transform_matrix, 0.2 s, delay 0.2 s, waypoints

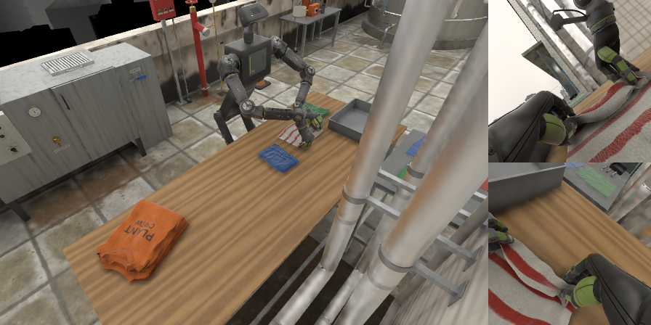R 589 -85 31, -30 11 -95, 95 15 -28, 4, tips 16 34 126, 25 53 126, 3 54 127, -13 49 123, -28 50 109. L 570 77 37, 72 -13 -68, -67 14 -73, 2, tips 18 -44 122, 23 -62 126, 3 -60 125, -13 -55 122, -28 -56 110. Base. Camera 1288 -1254 1113, -54 49 -68, 70 71 -4
right matrix: -0.115 0.948 -0.298 0.589 0.983 0.153 0.106 -0.085 0.146 -0.280 -0.949 0.031; gripper: 0.004; thumb: 0.016 0.034 0.126; index: 0.025 0.053 0.126; middle: 0.003 0.054 0.127; ring: -0.013 0.049 0.123; little: -0.028 0.050 0.109
left matrix: -0.189 -0.670 0.718 0.570 -0.982 0.138 -0.130 0.077 -0.012 -0.730 -0.683 0.037; gripper: 0.002; thumb: 0.018 -0.044 0.122; index: 0.023 -0.062 0.126; middle: 0.003 -0.060 0.125; ring: -0.013 -0.055 0.122; little: -0.028 -0.056 0.110
base: 0.000 0.000 0.000

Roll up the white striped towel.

right matrix: -0.116 0.948 -0.296 0.596 0.983 0.153 0.105 -0.085 0.145 -0.278 -0.949 0.031; gripper: 0.000; thumb: 0.020 0.072 0.108; index: 0.019 0.035 0.118; middle: 0.005 0.042 0.121; ring: -0.013 0.047 0.122; little: -0.028 0.049 0.109
left matrix: -0.188 -0.659 0.728 0.576 -0.982 0.139 -0.128 0.077 -0.017 -0.739 -0.673 0.037; gripper: 0.000; thumb: 0.019 -0.064 0.111; index: 0.020 -0.042 0.118; middle: 0.005 -0.052 0.122; ring: -0.012 -0.054 0.122
